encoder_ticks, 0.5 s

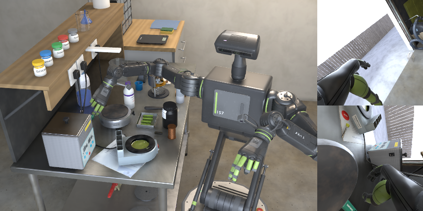R joints 102 130 -88 107 89 -59 -60, 226 -670 902, 13 -57 -81, 92 37 -11, 40, tips 15 19 124, 24 74 126, 7 74 126, -10 40 66, -22 39 59. L joints 73 46 -45 121 46 -83 47, 527 158 1031, 41 -10 -90, -88 20 -43, 96, tips 15 12 123, 23 -105 124, 6 -107 125, -10 -41 66, -21 -39 60. Torso joints 298. Base. Camera 1454 333 1873, -76 -39 -52, -45 89 -2
3212,3526,1045,3265,3061,1377,1364,40,15,19,124,24,74,126,7,74,126,-10,40,66,-22,39,59,2873,2576,1531,3426,2574,1107,2579,96,15,12,123,23,-105,124,6,-107,125,-10,-41,66,-21,-39,60,298,0,0,2048

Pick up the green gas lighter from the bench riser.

3259,3456,980,3004,3136,1353,1246,40,15,20,124,24,74,125,7,75,125,-10,40,66,-21,39,60,2870,2578,1530,3427,2573,1110,2580,96,15,13,123,23,-106,125,6,-106,126,-10,-40,65,-21,-39,60,300,0,0,2048
